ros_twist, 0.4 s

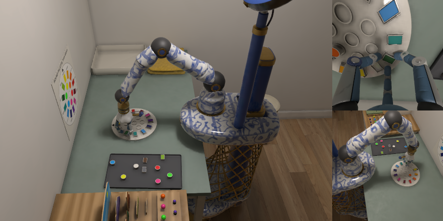R 530 41 37, 0 1 -100, 42 91 1, 33, tips 0 -24 146, 22 12 146, -21 12 147. Base. Camera 347 1234 1262, -3 -74 -67, -100 4 0

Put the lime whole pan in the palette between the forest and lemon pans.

twist: {linear: {x: -0.117, y: 0.106, z: 0.071}, angular: {x: -0.02, y: 0.01, z: -0.41}}
gripper: {position: 0.034}
thumb: {thumb_x: 0.000, thumb_y: -0.002, thumb_z: 0.003}
index: {index_x: 0.000, index_y: 0.000, index_z: 0.000}
middle: {middle_x: 0.000, middle_y: 0.000, middle_z: 0.000}
cmd_vel: {linear: {x: 0.000, y: 0.000}, angular: {z: 0.000}}
